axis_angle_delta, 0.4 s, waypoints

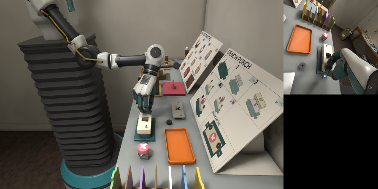R 439 -391 70, 0 0 -100, -54 -84 0, 18, tips 15 30 124, 24 62 125, 7 64 126, -10 40 66, -22 39 59. Base. Camera 439 -998 460, -3 88 -47, 100 0 -7

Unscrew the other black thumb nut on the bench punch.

position: -0.1 0.1 0.1; rotation: 0.47 0.88 0.09 0.2; gripper: 0.1; thumb: 0.1 1.1 -0.3; index: -0.1 -0.5 -0.2; middle: -0.1 -0.7 -0.3; ring: 0.0 0.0 -0.3; little: 0.1 0.1 -0.3
base: 0.0 0.0 0.0
